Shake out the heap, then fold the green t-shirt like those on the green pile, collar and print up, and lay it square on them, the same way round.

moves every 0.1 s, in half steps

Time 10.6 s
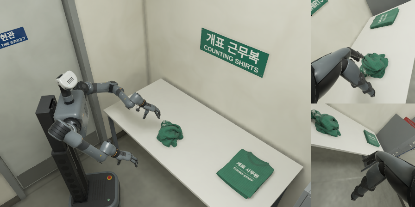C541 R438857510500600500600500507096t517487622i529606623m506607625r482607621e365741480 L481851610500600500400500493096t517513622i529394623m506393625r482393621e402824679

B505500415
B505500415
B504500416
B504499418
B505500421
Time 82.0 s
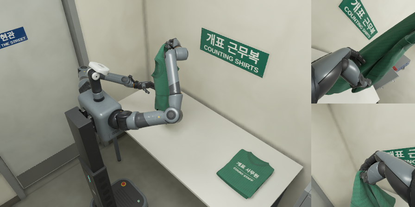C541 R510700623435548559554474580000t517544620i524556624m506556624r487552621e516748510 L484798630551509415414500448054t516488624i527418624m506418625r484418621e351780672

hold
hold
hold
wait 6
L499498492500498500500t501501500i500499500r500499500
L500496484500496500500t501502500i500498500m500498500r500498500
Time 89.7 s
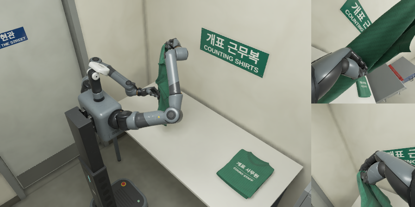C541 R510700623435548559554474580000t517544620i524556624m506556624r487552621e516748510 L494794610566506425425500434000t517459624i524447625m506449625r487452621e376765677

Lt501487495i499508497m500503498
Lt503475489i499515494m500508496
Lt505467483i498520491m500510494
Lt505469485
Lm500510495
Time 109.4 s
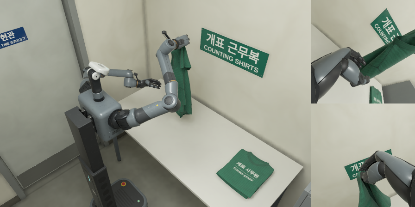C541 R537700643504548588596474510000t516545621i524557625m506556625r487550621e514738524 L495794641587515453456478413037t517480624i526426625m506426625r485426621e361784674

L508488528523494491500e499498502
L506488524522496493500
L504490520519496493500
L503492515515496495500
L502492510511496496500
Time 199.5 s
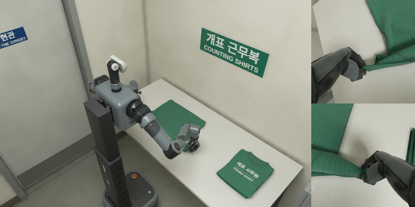C541 R552899573446582479576558529002t516540623i524557625m506559625r487551621e514815502 L439899703468582452455442432000t516455621i525441624m506443622r487444621e366817670

R477524480505506486500 L477524480515494492500
R473520476506506484500 L474520478514494493500
R473516476505506486500 L474516475512496492500
R474512478505506486500 L474512475512496492500
R473510479505504486500e472490468 L474510475512496492500
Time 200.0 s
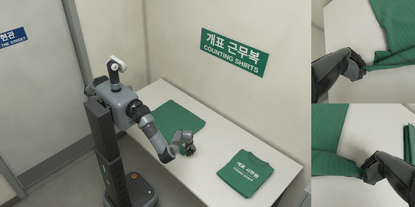C541 R546904568456589486585546527002t516540623i524557625m506559625r487551621e505815494 L433904697476589461455455423000t516455621i525441624m506443622r487444621e356817662

R470508479503504487500 L474508475512496492500
R473506479502502489500 L474508475511496494500
R475504480504502490500 L479506476510498495500
R481502486502502491500 L483502483507498495500
R487502491502502494500 L489500488
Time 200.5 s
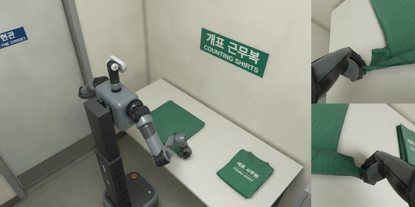C541 R539906564466593490590536526001t516540623i524557625m506559625r487551621e498813487 L428906692483594469454465418000t516455621i525441624m506443622r487444621e348816654

R494500495 L494500495503500500500
hold
L500500500500500500500
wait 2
R500500500
hold
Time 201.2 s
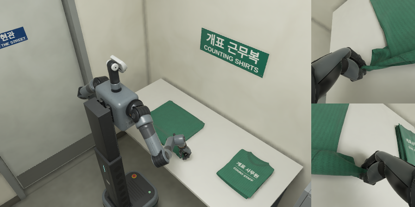C541 R538906563467594491590534526001t516540623i524557625m506559625r487551621e497813486 L427906691483594470454466418000t516455621i525441624m506443622r487444621e347816653

hold
R503494503498500499500 L503496503
R506488505500500497500 L506488505501500498500
R513480509501500496500 L509480511504500498500
R516476512502500494500 L512476513505500497500
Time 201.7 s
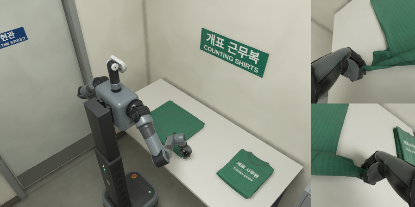C541 R541903564469595491591532526001t516540623i524557625m506559625r487551621e497813486 L429903692484595472454468417000t516455621i525441624m506443622r487444621e347815654

R520472517501500493500 L518474516505500497500
R523474520501500493500 L523474520505500497500
R526480522501500493500 L526480522507500495500
R524488524502500491500 L526488522507498495500
R529496525502500491500 L527496524508498497500
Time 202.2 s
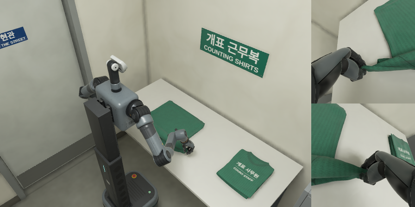C541 R547898570476597493593525527001t516540623i524557625m506559625r487551621e499814488 L435898698488597478454475415000t516455621i525441624m506443622r487444621e349816655

R529500525502500491500 L530498526508500497500
R532500528502500491500 L533500526510500495500
R532500528502500491500 L534498528510500495500
R530500529504500490500 L530500526510500495500
R527502527504500490500 L529500525508500494500
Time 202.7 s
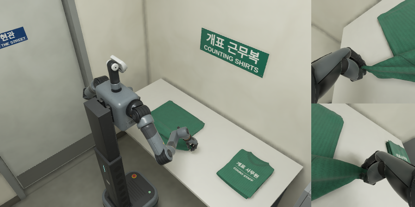C541 R555898577483598495595518527001t516540623i524557625m506559625r487551621e501819494 L443898705491598485453483414000t516455621i525441624m506443622r487444621e355821657

R521504521502500489500 L525504520510500495500e516510506
R518508519503500487500 L521510516510500495500e516510500
R515520516503500487500 L518520513511500494500
R512530516503500487500i498481492 L516530509511500494500
R507536514504498490500 L514536505511500494500
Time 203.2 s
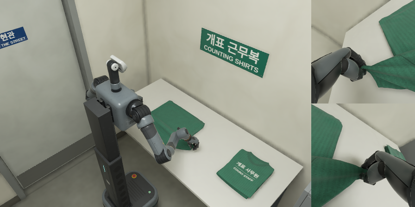C541 R560903583495600498596506527001t516541622i524557625m506559625r487551621e500824499 L450903710497600495452494412000t516455620i525441624m506443622r487444621e360825656

R504536511504498490500 L513536503511502494500
R502530507502500491500 L509528502
R500520506502500494500 L504520501505500497500
R502510501
R500504500m500489495e504498498 L498504499
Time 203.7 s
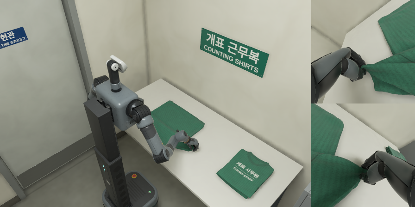C541 R561909585500600499596500528001t515541622i524557625m506559625r487551621e498828503 L451909710500600500452500412000t516455620i525441624m506443622r487444621e363829652

hold
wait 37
Rt505524489i499483493m500490496 Lt504482492i499514495m500504499
Rt503514495i499490496m500494497r500503500 Lt503492497i499509497m500502500r500499500
Rt502500500i500498499m500498499r499507500 Lt501505502i500503500m500499502r500497500
Rt501494501i500502500m500500499r499508500 Lt501510503i500500501m500498502r500497500
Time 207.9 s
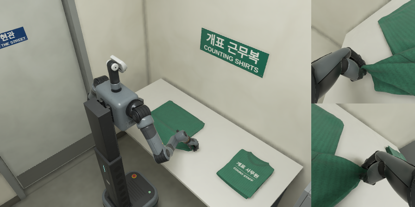C541 R561909585500600500596500528003t516539623i524558625m506559625r487556621e498827503 L451909710500600500452500412000t516458622i525441624m506443624r486443621e363829652

Rt501494501 Lt501510503
Rm500500499r500502500 Lt501508502m500498501r500499500
Rt500494500i500504500m500503500r500504500 Lt500507500i500496500m500495500r500495500
Rt500496500 Lt500504500m500496500
hold
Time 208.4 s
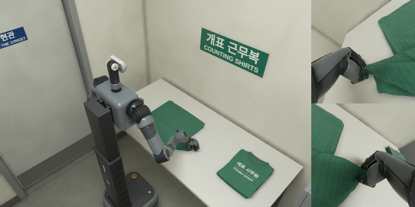C541 R561909585500600500596500528015t517531624i525562625m506562625r486562621e498827503 L451909710500600500452500412015t517469624i525438625m506438625r486437621e363829652

Lr500499500
Rt500497500i500504500m500504500r500504500 Lt500503500i500496500m500496500r500496500
Rt500496500m500505500r500504500 Lt500503500
Rt500497500m500504500
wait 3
Rt500496500i500504500m500504500r500504500 Lt500504500i500496500m500496500r500497500
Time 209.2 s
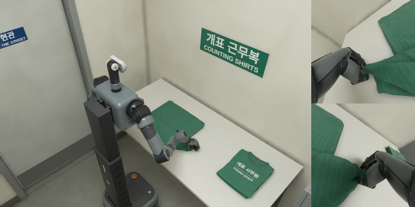C541 R561909585500600500596500528023t517527624i525566625m506567625r486567621e498827503 L451909710500600500452500412023t517473624i525434625m506434625r486433621e363829652

Lr500496500
hold
hold
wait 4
Rt500497500i500503500m500502500r500503500 Lt500503500i500497500m500497500r500497500
hold
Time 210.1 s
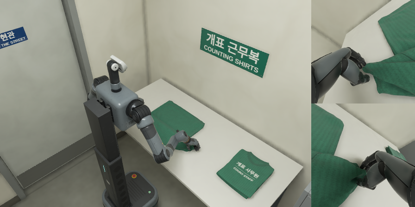C541 R561909585500600500596500528032t517523624i526571625m506571625r485571621e498827503 L451909710500600500452500412031t517477624i526429625m506429625r485429621e363829652

Rm500502500 Lr500498500
hold
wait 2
R503494497t500498500i500502500m500502500r500502500 L497494503t500502500i500498500m500498500r500498500
R508484491500498500500 L492484509500502500500
R513472485500494500500t500498500 L487472515500506500500
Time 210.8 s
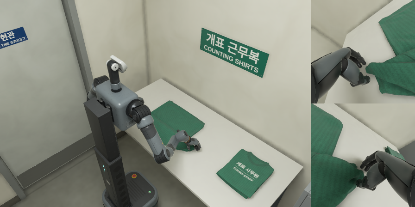C541 R562907584500600499596500529038t517520624i526574625m506575625r485575621e499826502 L451907711500600500451500413038t517480624i526426625m506425625r485425621e362828652

R516460479500490500500 L481460518500510500500
R509452481502486501500 L484452512498514499500
R498452490503480500500 L491452498498520499500
R484456500501474498500 L500456479500524500500
R468460509500472500500 L510462458500526500500e474462520
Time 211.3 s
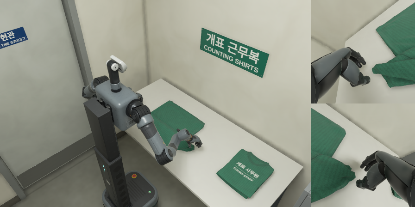C541 R561894581501600500589499546040t517519624i526575625m506575625r485575621e502817493 L448895710500600500437500423039t517481624i526425625m506425625r485425621e354819658

R453464517499470502500e517460475 L517464441500526500500
R443468522500470500500e514466481 L522468429499528502500
R438472525502470501500 L525472420499528502500
R432478528502470501500 L527478417498528499500
R434484527500470500500 L527486420498526499500
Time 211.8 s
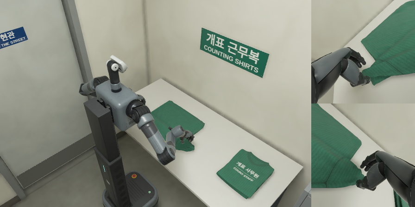C541 R545887587501600500573499569040t517519624i526575625m506575625r485575621e505809488 L454887690500600500419500441040t517481624i526425625m506425625r485425621e349813660

R436492524500470500500 L525494426500524500500
R438500522502472501500 L524500430500524500500
R438510522500476503500 L524508433498522499500
R436518521499478502500 L523518435498520499500
R435524523500478500500 L523526435500520500500
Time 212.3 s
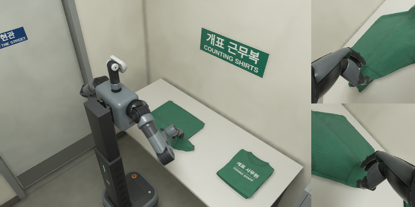C541 R528889593501600500554500584040t517519624i526575625m506575625r485575621e504810488 L461889672500600500409500459040t517481624i526425625m506425625r485425621e351816659

R437530520502478501500 L523532438500520500500
R443534519502480501500 L520534443499516502500
R453532514500484500500 L517530454497514500500
R464524511500488500500 L511524467498510499500e513512498
R478516507 L507516480500506500500
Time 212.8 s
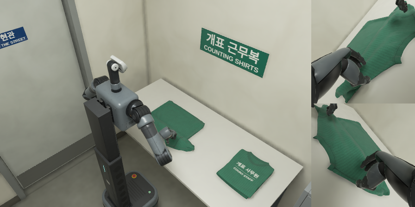C541 R515897597501600500541500591040t517519624i526575625m506575625r485575621e501816491 L465897659500600500404500471040t517481624i526425625m506425625r485425621e356822656

R492508503502498501500 L504508490
R497502500 L501502498
hold
hold
R500504500 L500504500
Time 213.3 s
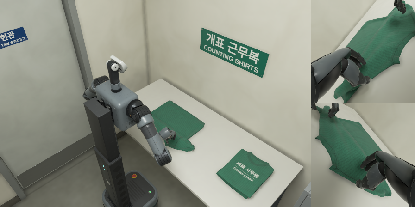C541 R514898597500600500541500591040t517519624i526575625m506575625r485575621e500817491 L466898659500600500404500472040t517481624i526425625m506425625r485425621e356823656

R499510502 L498510499
R497518500 L497518497
R497524500 L497524497
R497528500e498510511 L497530497
R496532502e498512511 L497532497
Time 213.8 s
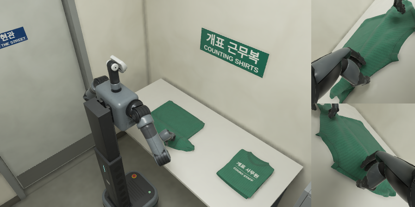C541 R514904597500600500541500591040t517519624i526575625m506575625r485575621e499819493 L465904658500600500404500472040t517481624i526425625m506425625r485425621e357824654

R499530502498498499500e494514510 L498530499501502498500
R497528500 L498526499
R497518500 L497520497
R497514497 L498514499
hold
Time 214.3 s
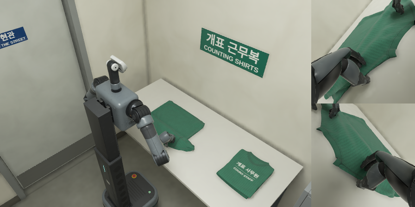C541 R513909597500600500540500592040t517519624i526575625m506575625r485575621e497822495 L465909658500600500404500473040t517481624i526425625m506425625r485425621e358827652

R500502500 L500502500
hold
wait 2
R500502500 L500502500
R500504500 L500504500
R500504500 L500504500
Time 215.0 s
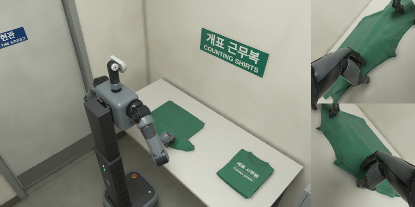C541 R513910597500600500540500592040t517519624i526575625m506575625r485575621e497822495 L465910658500600500404500473040t517481624i526425625m506425625r485425621e358827651

R500504500 L500504500
R500504500 L500504500
R500504500 L500504500
R500504500 L500504500
R500504500 L500504500
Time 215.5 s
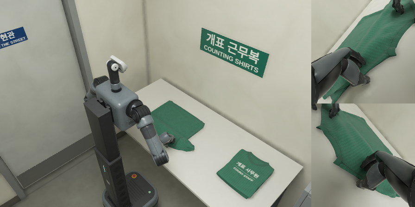C541 R513911597500600500540500592040t517519624i526575625m506575625r485575621e497823495 L465911658500600500404500473039t517481624i526425625m506425625r485425621e359827651

R500506500 L500506500
Rt500503500i500497500m500497500r500497500 Lt500498500i500503500m500503500r500503500
R498504499t500505499i500497499m500499499r501493500 L500504500t500495499m500501499r501507500
R498506499t500503500i500497500m500498500r500498500 L500504500t500496500m500502500r500502500
R498504499499500502500t500502500i500498500r500495500 Lt500497500i500502500r500505500
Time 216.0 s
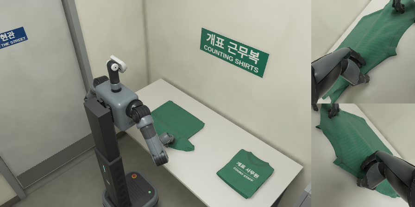C541 R513912598501600500540500592034t517522623i526572625m506573624r485571621e496823496 L465912658501600500404501473033t517477624i526428625m506427624r485429621e359828650

Rt501510498i499493499m500497500 L500502500t501491499i500506499m500503500r500504500
Rt502520495i499488497m500494498r500496500 Lt500499500i500503500m500503500r500501500
R501504498t502525492i499485496m500492498r500497500 Lt500495499i500504499r500503500
Rt502520494i499488497m500493499r500497500 L500502500t501488497i499508498m500504499r500503500
R500502500t501509497m500495499r500496500 L500504500t502480494i499512497m500506498r500504500
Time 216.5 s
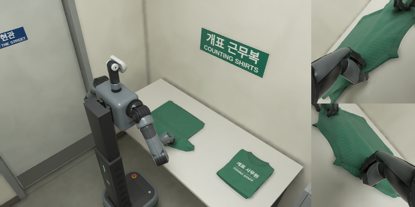C541 R513912597500600500540500592001t518544618i525559622m506565622r486566621e496823496 L465912658500600500404501473021t517470623i525433624m506431624r486433621e359828650

Rt500501501i500496500m500497500r500495500 Lt501484495i499509498r500503500
R500502500t500497502i500498500m500498501r500495500 Lt500493498m500503500r500503500
R500504500t500494503i500499501 L500502500t499502502i500500501r500503500
Rt500494503i500500501r500497500 Lt499505502i500499501m500500501r500503500
Rt499494502i500501501r500497500 L500504500t499506502m500500501r500503500
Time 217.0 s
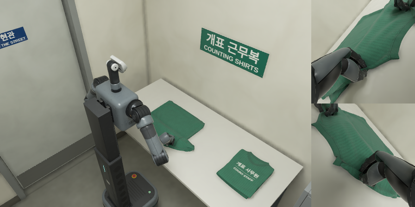C541 R513912598500600500540500592004t518539621i524558623m506561623r486559621e496824496 L465912658501600500404501473005t517460621i525441623m506436623r486439621e359828650

Rt499495502i500502501m500500501 Lt500506502i500498501r500503500
Rt499496501r500498500 Lt500505502
R498504499t500496501m500501501 Li500497501
Rt500496501i500503501r500501500
Rm500500501r500504500 Lt500499500i500498501m500500501
Rt500500501i500502501m500501501r500500499 Lt500494498i500501500m500501500
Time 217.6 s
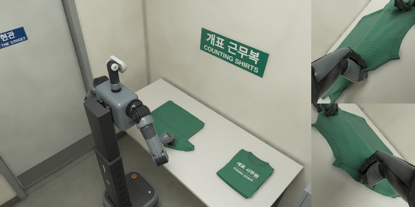C541 R513912598500600500540500592009t517535622i525558623m506561624r486559621e496824496 L465912658501600501404501473010t517465623i525440623m506437624r486441621e359828650

Rt500504499i500499500m500500501r500499500 Lt501488496i500505499m500503499r500501500
Rt500508498i500498499m500499499r500497500 Lt501489496m500503499
R500504497t500509497i500496499m500498499 L499502502t501490496i500506498m500504499
Rt501513496i499494498m500496499 L497502500t502484493i499510497m500506499r500501500
Rt502516493i499491497m500495499 Lt502483492i499511496
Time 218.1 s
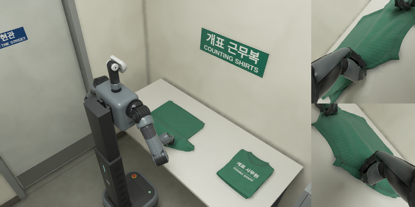C541 R513912597500600500540500592000t517542621i524557623m506558623r487556621e496823496 L465912658501600500404501473000t517457620i524443623m506440623r486442621e359828650

Rt503519491i499489495m500494498r500499500 L500504500t503482492m500505498r500501500
R500504500t503519491i499487495m500495498r500498500 Lt503482492i499513495m500505498r500502500
Lt503481492m500506498
Rt504518491
Rt504519491i499487495m500496499r500499500 Li499514495r500501500
Lt503481491m500507498r500501500
Ri499486495m500495499
Rr500499500 Lt503480491i499515494m500507497r500501500
Rt504520491m500495498 Lr500501500
Ri499486494m500495498r500499500
Rt504521490r500499500 Li499516494m500507497r500501500
Ri499485494r500499500 L497504500
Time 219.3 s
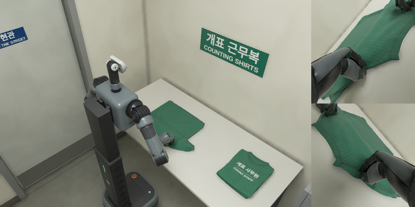C541 R513912598500600500540500592000t516544621i524556624m506555623r487553621e496823496 L465912658501600500404501473000t517456621i524442624m506442624r487446621e359828650

R501500498m500494498 L497498500
R500492497 L496490499t503479490
R495482496t504521490r500499500 L494480498499498502500m500507497r500501500
R492472493t504522490 L491472495
R489472491503502500500 L485470490i499517493
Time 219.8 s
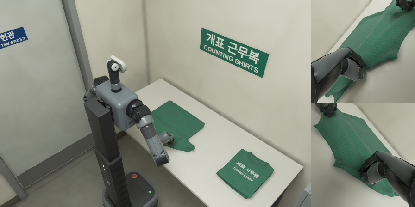C541 R512908597500600499540501592000t516544621i524556624m506555623r487552621e497822494 L463908657500600500404500472000t517456621i525442624m506442624r487447621e357826651

R485476490i499484493m500494497r500499500 L479474487
R479482484504502498500m500493497 L476480485501498496500
R476484482505504497500 L471484482502496494500
R467488477505504497500 L466488475502496494500
R464490474505504497500 L463490473502496494500
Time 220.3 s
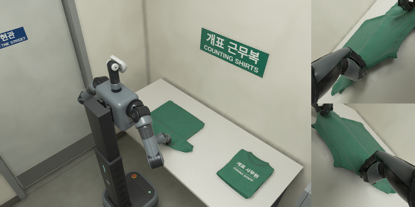C541 R505903592502600504543496590000t516545621i524556624m506555624r487551621e489819487 L455903652504600501405504469000t517456621i525442624m506442624r487447621e349822645

R461492474505504497500 L461492471501496493500
R463494475505504497500 L460494473502496494500
R464498474505504497500 L461500474501498496500
R467500474e446488482 L466500475501498496500
R467502474504502498500e448486483 L467502474502498494500
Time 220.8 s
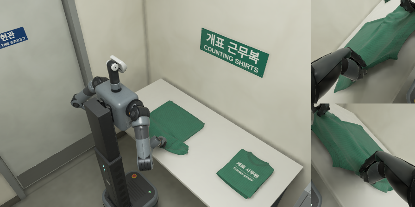C541 R496902585504600509545491589000t516545621i524556624m506555624r487551621e474816481 L446902645509600503406509467000t517456621i525442624m506442624r487447621e339818631

R467504477505502497500e441488488 L467504474502498494500
R467506474505504497500 L464506474501498496500
R466506475 L466506472501498496500
R466508475504502498500 L467508474501498496500
R469508475505502497500 L469508475501498496500
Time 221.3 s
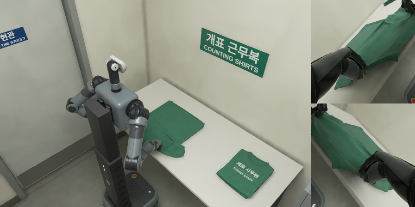C541 R487904579507599513547485587000t516545621i524556624m506555624r487551621e456813479 L437903639513599505407514465000t517456621i525442624m506442624r487447621e335813613

R470510476 L470510476501498496500
R473510479501502498500 L473510479501498496500
R481510486503502500500 L479508484
R486508488 L486506488
R494504495501500498500 L494504495
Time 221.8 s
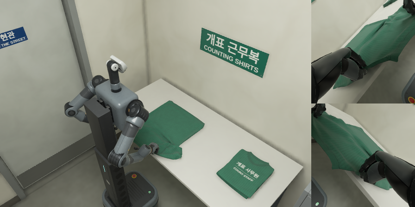C541 R482906574508599515548483586000t516545621i524556624m506555624r487551621e433809486 L431905634516599505408516464000t517456621i525442624m506442624r487447621e337809597

hold
R500500500
hold
hold
hold
hold
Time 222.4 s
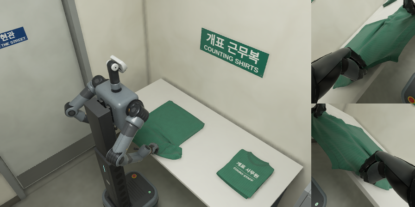C541 R482906574508598515548483586000t516545621i524556624m506555624r487551621e430809487 L431906634515599505408516464000t517456621i525442624m506442624r487447621e337809597

hold
hold
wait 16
R498500499499500502500 L498500499
R497500500495500503500 L497502497499500504500
R496500502493500505500e592502453 L494502495498500509500
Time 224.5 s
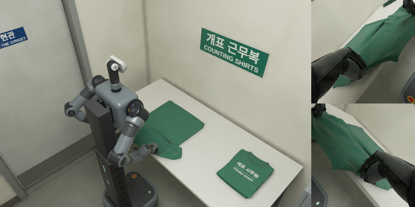C541 R481906574507599514548484586000t516545621i524556624m506555624r487551621e436809484 L431906634514599505408515464000t517456621i525442624m506442624r487447621e336809598

R494502495490500505500e605500456 L492502493495500512500e482498551
R491502492486500507500e597500468 L491504492495500514500e481498564
R488504489484500510500e584502480 L488506492494500516500e483500568
R487504491484500510500e566502489 L487506491494500516500e488500562
R487506491484500510500 L487504491494500516500e494500556
